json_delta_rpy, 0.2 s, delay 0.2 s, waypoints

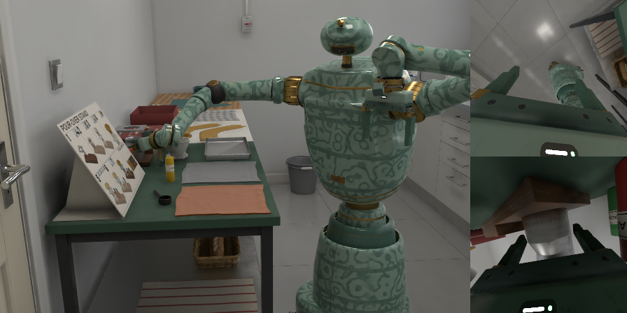R 605 -619 60, 19 -92 -34, 98 20 0, 93. L 419 332 214, 0 0 -100, 0 -100 0, 110. Base. Camera 1516 977 492, -64 -72 -25, -74 67 -2

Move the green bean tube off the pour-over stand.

{"right": {"position": {"x": -11.1, "y": 58.1, "z": 24.4}, "rotation": {"roll": 0.1, "pitch": 0.4, "yaw": 0.1}}, "left": {"position": {"x": -0.3, "y": 0.1, "z": -0.4}}, "base": {"forward": -0.1, "left": 0.0, "turn_left": 0.1}}
